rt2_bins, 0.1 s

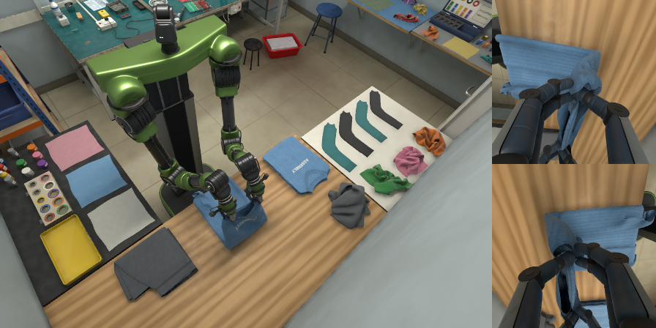R 524 -102 994, 0 0 -100, -100 0 0, 0, tips 0 -6 142, 12 8 144, -12 7 144. L 531 50 995, 0 1 -100, 100 7 0, 0, tips 0 6 142, 12 -9 145, -12 -7 144. Base. Camera 887 -389 2160, -38 38 -84, 63 77 7

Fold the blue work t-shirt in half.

0 128 128 128 128 128 128 255 128 128 128 128 128 128 128 128 128 128 128 128 128 128 128 255 128 128 128 128 128 128 128 128 128 113 128 128
